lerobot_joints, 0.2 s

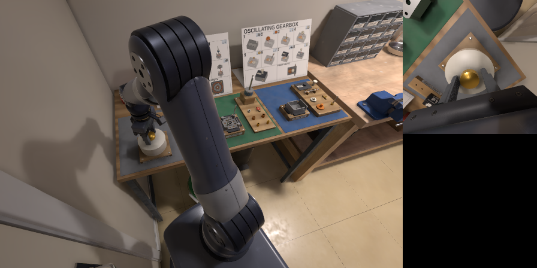R joints -11 35 91 0 54 140, 489 81 83, -1 -1 -100, -78 62 0, 50. Torso joints 541. Base. Camera 6 117 677, 53 -30 -80, -49 -87 0
{"j1.pos": -10.7, "j2.pos": 35.1, "j3.pos": 91.3, "j4.pos": -0.3, "j5.pos": 53.9, "j6.pos": 139.5, "grip.pos": 46, "t1.pos": 541.5, "forward.pos": 0.0, "left.pos": 0.0, "turn_left.pos": 0.0}

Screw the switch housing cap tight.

{"j1.pos": -10.7, "j2.pos": 34.8, "j3.pos": 91.2, "j4.pos": -0.3, "j5.pos": 54.4, "j6.pos": 139.5, "grip.pos": 50, "t1.pos": 541.5, "forward.pos": 0.0, "left.pos": -0.1, "turn_left.pos": 0.0}
